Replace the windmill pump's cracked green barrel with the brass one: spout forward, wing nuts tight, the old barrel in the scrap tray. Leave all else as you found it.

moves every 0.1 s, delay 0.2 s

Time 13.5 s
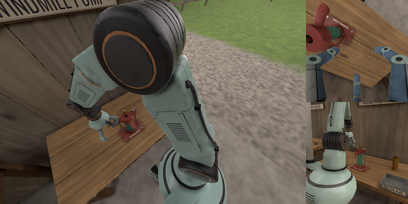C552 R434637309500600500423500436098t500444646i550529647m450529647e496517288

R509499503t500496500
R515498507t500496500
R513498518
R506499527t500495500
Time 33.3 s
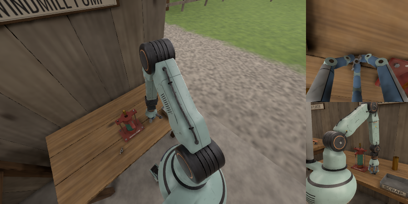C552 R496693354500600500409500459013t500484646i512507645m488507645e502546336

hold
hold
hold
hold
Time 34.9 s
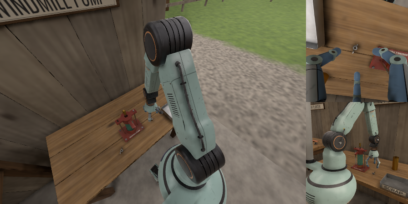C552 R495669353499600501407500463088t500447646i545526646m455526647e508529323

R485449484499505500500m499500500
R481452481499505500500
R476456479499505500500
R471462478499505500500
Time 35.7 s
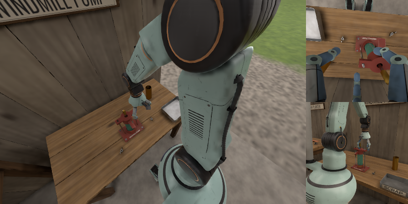C552 R475632337500600501403500476091t500446646i547527647m454527646e518509291

R463514492499504501500
R475514497500504501500
R489509500
R496503500
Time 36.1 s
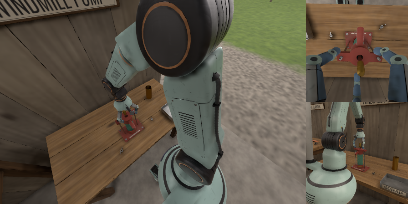C552 R458635332501600500402501483091t500446646i547527647m454527646e509512292

hold
hold
R500512501t500506500i495497500m505497500
R500523502t500512500i490494500m511494500
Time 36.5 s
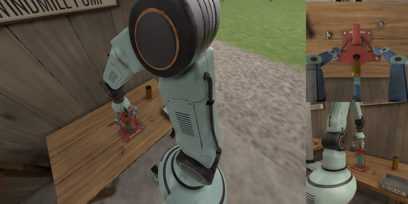C552 R456636332500600500401500484091t500446646i547527647m454527646e506514294

R500527502499499501500t500512500i490494500
R500523501t500512500i490494500m510494500
R500514500500500500500t500512500i500501500m510494500
Rt500512500i502502500m499500500
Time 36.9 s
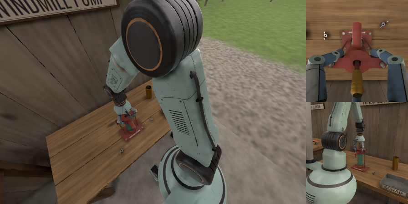C552 R456645332499600499401499483071t500457647i538522647m463522647e503516297

Rt500504499i492495498m508496498
Rt500514495i477487493m521488493
Rt500523491i466480486m535480485
Rt500527490i466481485m536479483
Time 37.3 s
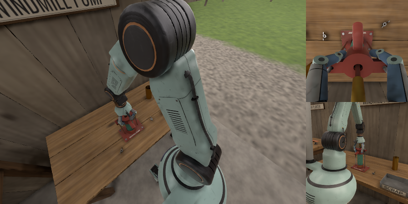C552 R456647332500600500401500484065t500462647i536521646m464521647e500518299

R500499500m536481483
R500492500t500526490
R500483500i466483485
R500470500
R500460501
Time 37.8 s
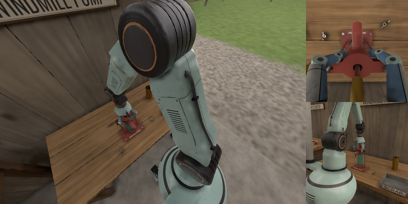C552 R456647332500600500401500483062t500462646i535519646m465520646e501518298

R500451501
R500445500
R500450500
R501463503
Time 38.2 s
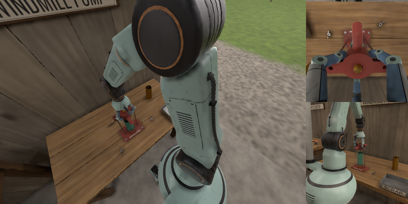C552 R456631332500600500401499483062t500463646i535520646m465520646e509512292

R500476515
R500487529
R498502542t500525491i465483485m535480483
R494513548
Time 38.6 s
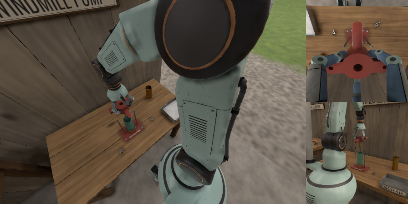C552 R456615335499600500401499483062t500463646i535520646m465520646e515509288

R491524547
R488531541
R485538533
R482543527
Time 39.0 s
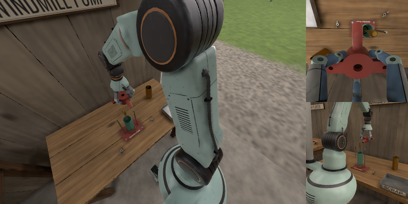C552 R454620354500600499401500483062t500463646i534520646m465520646e507515299

R480545520i465484485m535480484
R480547516
R480547511
R479549507
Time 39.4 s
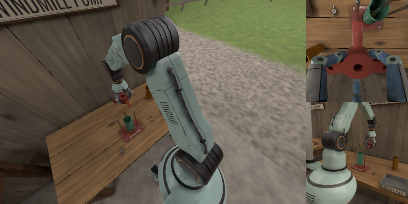C552 R447639366500600499401500483062t500463646i534520646m465520646e496528313

R479550503
R479550500
R480550498
R481550496
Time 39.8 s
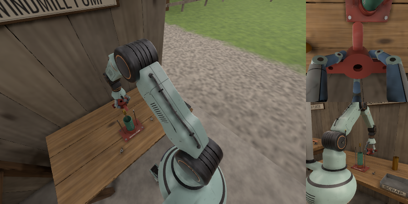C552 R438660370500600499401500483062t500463646i534521646m464520646e485543322

R486545495
R490538496501501501500
R495527497
R499516498
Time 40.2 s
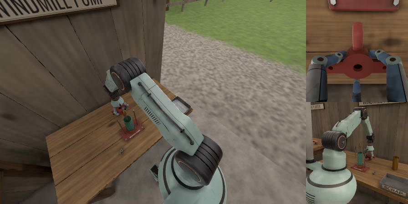C552 R431682369500600499401500483062t500463646i534521646m464520646e477559326

R500505499m536481483
R500500499
hold
hold
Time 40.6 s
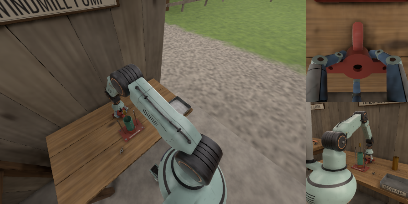C552 R429690369499600500401499484062t500463646i534521646m464520646e474565328

R500501500500499500500t500513497i482492495m519490495
Rt500499500i499500500m501500500
Rt500498500i502501500m498501500
R500499500t500496500i503502500m497502500
R500489500t500489500i508505500m492505500
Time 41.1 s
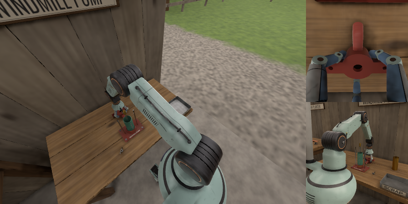C552 R429690369499600500401499483065t500462646i535521646m463520647e474565328

R500478500t500488500i509505500m492505500
R501474499t500492500i506502500m496503500
R501478499m500501500
R500486500
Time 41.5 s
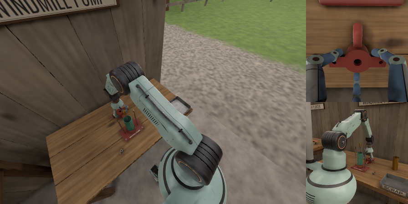C552 R429684369499600500401499483084t500451646i542526646m456525647e475562327

hold
hold
hold
R500487500t500512501i489494501m510494500
R501473498
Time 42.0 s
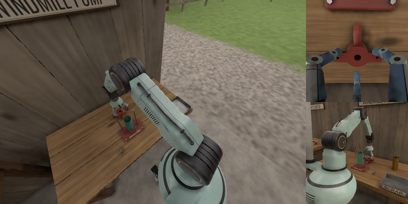C552 R429679368499600500401499483085t500450646i544525646m456525647e476557325

R504460494t500512500i490494500m510494500
R508452490t500513500i489494500m511494500
R511449486t500508500i490494500m511494500
R513450483499500499500t500506500i495497500m505497500
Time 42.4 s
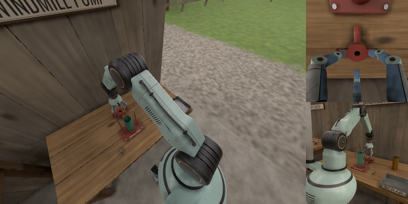C552 R430669367499600500401499483063t500461647i534520647m465520647e479550322

R515451480t500504500i496498500m505497500
R517454477t500508498i492495497m508496497
R519455474t500501499i498499499m502499499
R521457472t500499500
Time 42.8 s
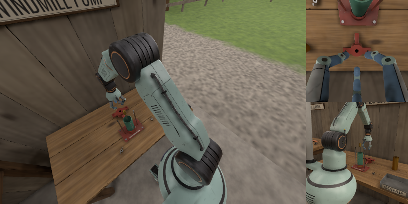C552 R435647360499600500401499483044t500470647i526515647m474515647e488533313

R523460469m498501501
R525464466
R526470465i501500501
R524479467
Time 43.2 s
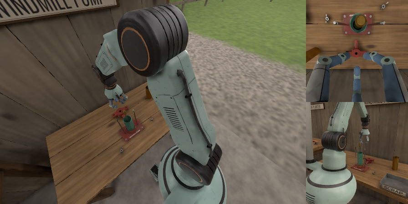C552 R444629348499600500401499483039t500472646i524514646m476514646e500519301

R518492475
R512502484
R505504492
hold
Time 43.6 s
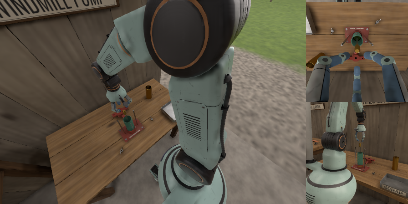C552 R454620335499600500401499483040t500472647i525514647m476514646e512510290

hold
hold
R500512500t500505500i495498500m504498500
R500523500500501499500
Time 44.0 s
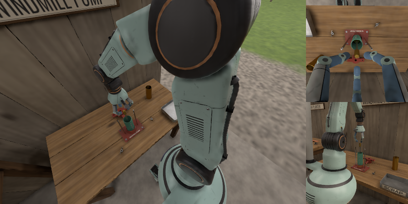C552 R456621332500600500401500483040t500472647i525514647m476514646e513510289

R500525500t500505500i495497500
R500521500t500505500i495497500m504498500
R500513500t500505500i495497500m503498500
Rt500505500i495497500m503498500
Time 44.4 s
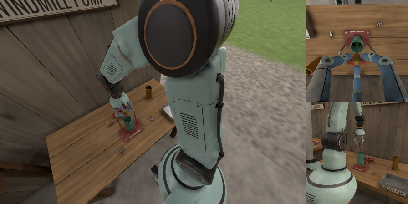C552 R456629332501600499401501484030t500477647i520511647m480512646e510512291

Rt500505500i495497500m504498500
R500500500t500505500i495497499m504498500
Rt500505500i495497499m504498500
Rt500501500i499499500m504497500
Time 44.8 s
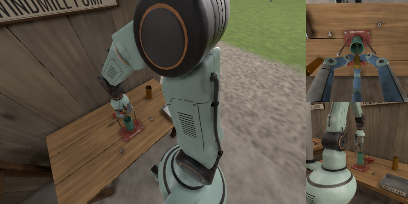C552 R456631332501600500401500484019t500483647i514508647m484510646e508513293

Rt500499500m504497500
Rt500508496i490494494m509495495
Rt500516492i481489488m516491490
Rt500517491i480489487m517491489
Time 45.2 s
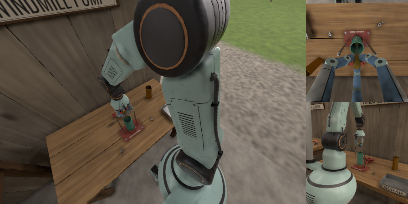C552 R456631332500600500401500484015t500484647i513507647m487508647e508513293

Rt500516492
Rm516490489
hold
hold
R500487500
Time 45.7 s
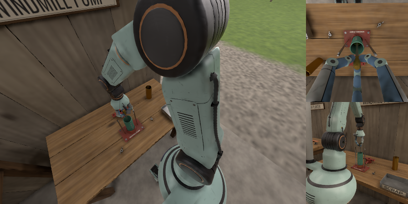C552 R456632332501600500401500484012t500486646i512507646m488508646e508513293

R500473500
R501459500t500517491i480487486m518488488
R500448500t500516492i481487487m517489489
R500447500t500518491i478486485m520488487
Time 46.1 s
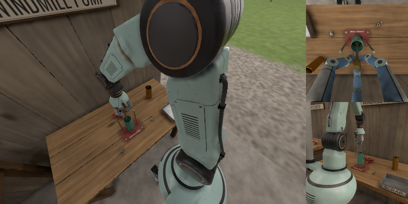C552 R456624332501600500401500484012t500486646i512507646m488508646e511511291

R499453500t500520489i476485482m522487484
R497465501t500521488i475484481m523486483
R491476502
R477487506500500500500
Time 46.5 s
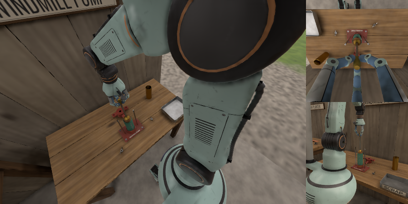C552 R456603332500600500401500484012t500487646i511507646m488508646e519508284

R463495509
R456509511
R455523511
R460534510
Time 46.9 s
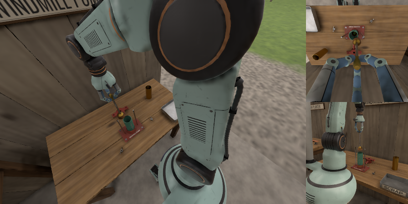C552 R444599335501600500401501484011t500487646i511507646m488508646e514510287

R467542508
R474547506
R479549505
R483551504
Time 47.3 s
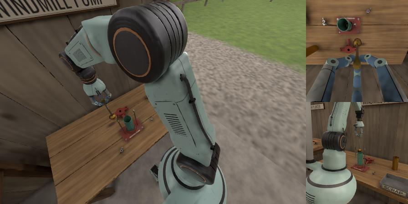C552 R428615339501600499401501484011t500487646i511507646m488508645e497518296

R486553504
R490549503
R494541502i476483482
R498529500
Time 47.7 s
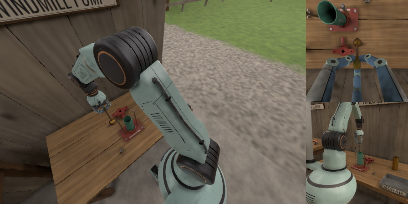C552 R421637341501600499401501484011t500487646i511507646m488508645e485529302

R500517500
R501507500
hold
hold
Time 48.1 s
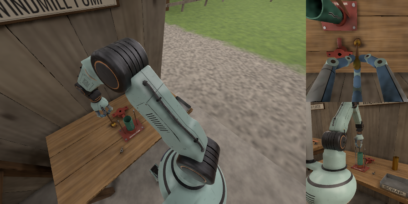C552 R419648341500600500401500484011t500487646i512507646m488508645e480535306

hold
Rt500511495i487491492m512492493
R501501500500499500500t500499500i499500500m501500500
Rt500498500i502501500m498501500
R501499500t500496500i503502500m497502500
R501489499500501500500t500490500i510505500m491505500
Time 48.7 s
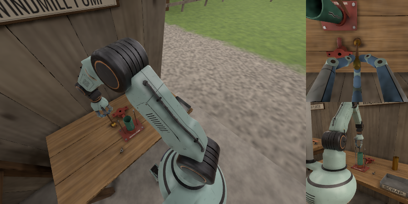C552 R419648341500600500401500484013t500486647i512507646m487508646e480535306

R501478499t500477500i522512500m478512500
R501472499t500470500i527515500m473515500
R504470499t500478500i520512500m480511501
R515472497m490506500
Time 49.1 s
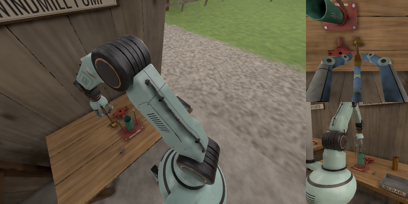C552 R420643341500600500401500484034t500474647i521513647m478513646e482532304

R528476494i504502500
R539480491m499500500
R545485489
R548491488
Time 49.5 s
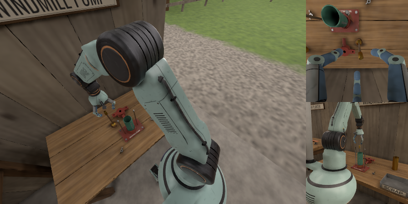C552 R426632340500600500401500484078t500453647i541524647m459524647e490525301

R547498489
R540509490
R530521492
R519533495
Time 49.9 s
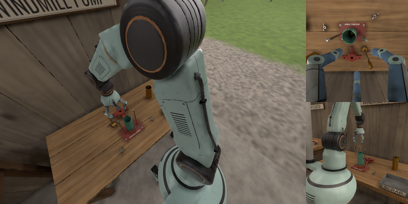C552 R446628335499600500401499484079t500453647i541524647m459524647e504515294

R511539498
R505535499
R502525499
R500513500
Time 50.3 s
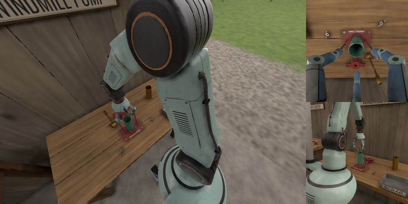C552 R455640332500600500401500484079t500453647i541524647m459524647e504515296

hold
hold
hold
R500510500t500512500i490494500m510494500
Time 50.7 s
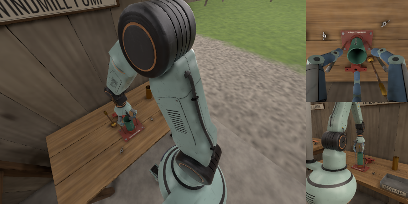C552 R456647332500600500401500484079t500453647i541524647m459524647e501518299

R500520500
R500523500t500512500i489494500m511494500
R500519500t500513500i489494500m511494500
R501511499t500506500i495497500m505497500
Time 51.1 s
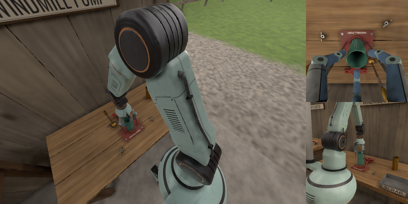C552 R456652332500600500401500484060t500463647i534519647m466519647e498520301

R500504500t500508497i490494496m509494496
Rt500516493i480488491m520488491
Rt500522490i473484486m527484486
Rm526486487
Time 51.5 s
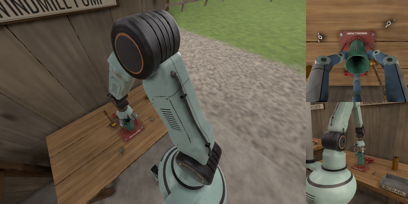C552 R456656332500600500401500484052t500466647i530517647m470517647e495522303

Rt500521492m526486488
R500498500i474485488
R500491500
R500483500
R501474499
R504470497
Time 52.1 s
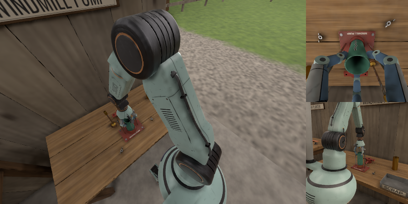C552 R456656332500600500401500484051t500467646i530517646m471517646e496522302

R515467492
R529471487
R542478489
R548484495
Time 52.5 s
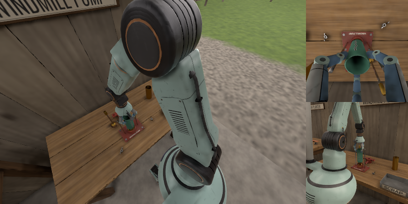C552 R459644331500600500401500484051t500467646i530517646m471517646e504515296

R552488502
R553492507
R553495512
R551498516
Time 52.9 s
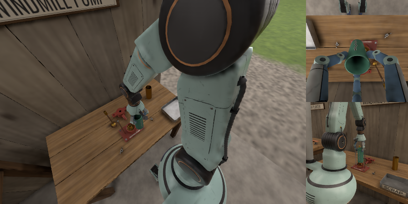C552 R478637328499600500401499484051t500467646i530517646m471517646e518509288

R550500519
R550502522
R548504524
R548505526
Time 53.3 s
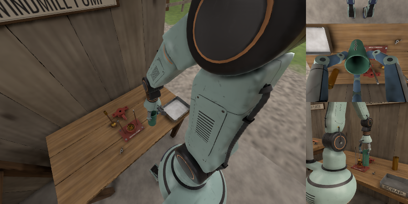C552 R501637334499600500401499484051t500467646i530517646m471517646e525507285

R546506528
R545508529
R544511530i473486487m526486488
R543513530
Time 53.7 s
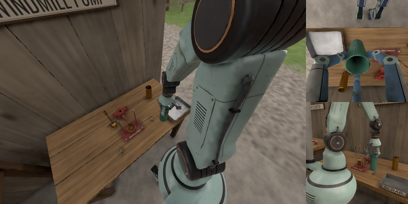C552 R521640344499600499401499484051t500467646i530517646m471517646e528508292

R540516531
R536520529
R527524522
R516526513
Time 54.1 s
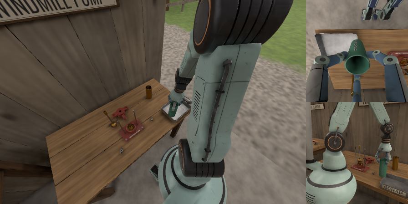C552 R539646357499600499401499484051t500467646i529517646m471517646e532513307

R507529506
R501530502501499499500
R500523500
R500514500500500499500
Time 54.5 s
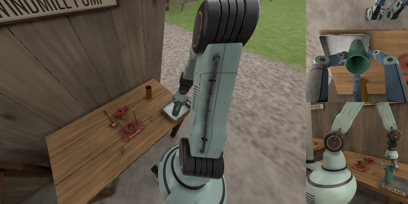C552 R547658363499600499401499484051t500467646i529517646m471517646e536521320

R500505500
hold
hold
R500500499t500516494i479489491m520490492
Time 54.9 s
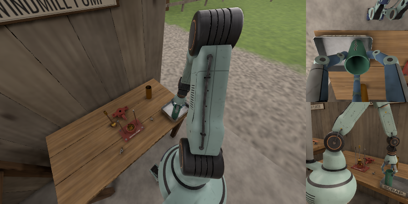C552 R547665364500600500401500484051t500467646i529517646m471517646e537525326

Rt500505498i493496498m507496498
Rt500499500i501500500m499500500
R499497500t500497500i503502500m498502500
R499487500t500496500i504503500m496503500
R499477501t500487500i512508500m488508500
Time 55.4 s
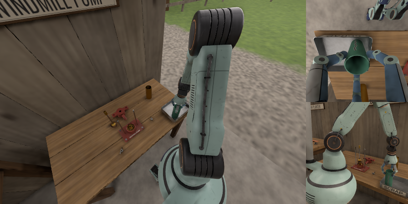C552 R547665363501600500401501484054t500465646i531517646m469517646e537525326

R496475504t500486500i510506500m490506500
R490478509t500490500i507504500
R479482520t500498500
R469485531
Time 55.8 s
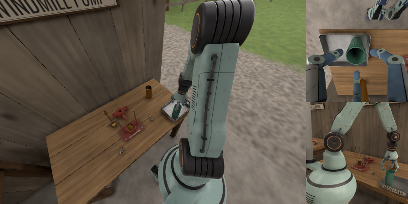C552 R546656365501600500401501484078t500451647i540523647m460523646e536521321

R463490537
R461493540
R460496540
R460498539
